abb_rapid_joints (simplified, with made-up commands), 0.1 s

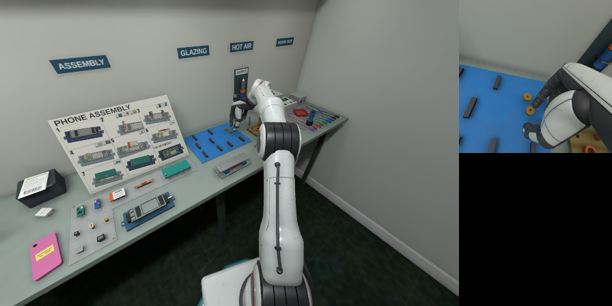R joints 19 42 55 11 66 -44, 826 -134 69, -3 27 -96, 100 2 -3, 20, tips 22 37 176, 22 95 178, 9 61 106, -14 57 94, -31 56 85. Torso joints 329. Camera 23 131 581, 73 -22 -65, -29 -96 0
MoveAbsJ [19.4,42.2,54.7,11.2,65.6,-43.6], v10, fine, tool0;
g_MoveTo 19.8;
Set_thumb [21.7,37.4,176.2];
Set_index [21.5,95.4,177.8];
Set_middle [8.7,61.5,105.6];
Set_ring [-14.2,56.9,93.8];
Set_little [-30.6,55.6,84.8];
Set_torso [329.0];

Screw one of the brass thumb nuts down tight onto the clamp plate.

MoveAbsJ [18.2,46.5,49.7,8.4,62.5,-39.5], v300, fine, tool0;
g_MoveTo 20.4;
Set_thumb [21.8,36.9,176.3];
Set_index [21.4,95.3,177.9];
Set_middle [8.5,61.5,105.8];
Set_ring [-14.3,57.0,94.1];
Set_little [-30.1,55.9,84.7];
